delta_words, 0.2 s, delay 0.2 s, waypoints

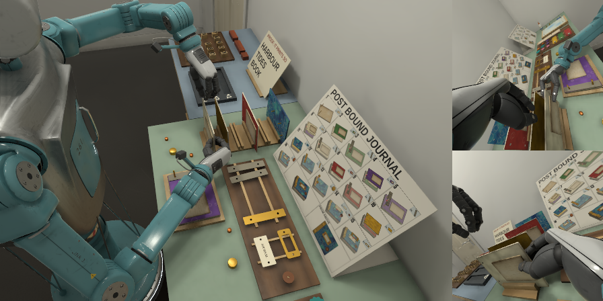R -37 697 663, -22 26 94, 97 -3 24, 0, tips 16 40 124, 22 54 125, 5 54 125. L -61 574 741, 0 100 0, -75 0 66, 6, tips 15 -36 125, 21 -57 125, 4 -57 125. Base. Camera 781, 0 74 67, 100 -1 0

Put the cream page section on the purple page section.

R right 10 up 40 near 30 ccw 1t504537479i497477488m500487493 L left 1 down 1 away 1 tipaway 0 open 1t500500500i500500500m500501500 B500500500
